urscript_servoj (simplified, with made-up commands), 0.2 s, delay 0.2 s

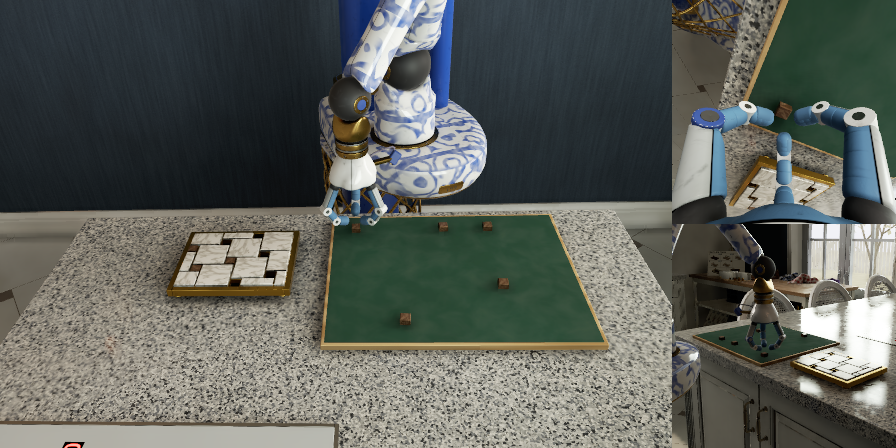R joints -6 27 -55 131 38 38 -52, 316 -223 37, 1 0 -100, 91 -41 1, 26, tips 0 -21 133, 18 10 133, -18 10 133. Torso joints 523. Base. Camera 1227 -547 694, -79 25 -56, 33 94 -5
servoj([-0.1129, 0.4739, -0.9557, 2.2848, 0.6568, 0.6666, -0.9088])
rq_move(208)
set_thumb([0.000, -0.021, 0.133])
set_index([0.018, 0.010, 0.133])
set_middle([-0.018, 0.010, 0.133])
set_torso([0.523])
set_base([0.000, 0.000, 0.0000])

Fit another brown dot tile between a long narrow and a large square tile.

servoj([-0.1074, 0.4765, -0.9449, 2.2887, 0.6664, 0.6615, -0.9148])
set_thumb([0.000, -0.022, 0.133])
set_middle([-0.018, 0.011, 0.133])
set_base([0.000, 0.000, 0.0001])
